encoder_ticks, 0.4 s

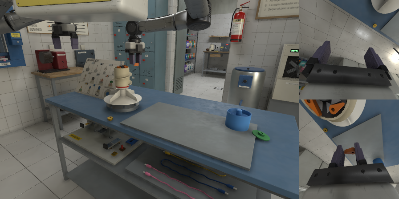R joints 73 12 -94 96 73 -84 29, 451 39 294, 0 0 -100, 83 -55 -1, 30. L joints 1 64 -4 144 72 -109 52, 289 344 375, 0 0 -100, 0 -100 0, 94. Torso joints 508. Base. Camera -438 -314 404, 90 27 -33, 29 -96 1
2884,2184,977,3142,2882,1091,2380,30,2059,2778,2002,3684,2866,808,2639,94,508,0,0,2048

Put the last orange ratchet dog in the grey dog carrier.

2915,2020,1012,2940,2921,1068,2252,27,2058,2779,2004,3684,2867,809,2638,94,508,0,0,2048
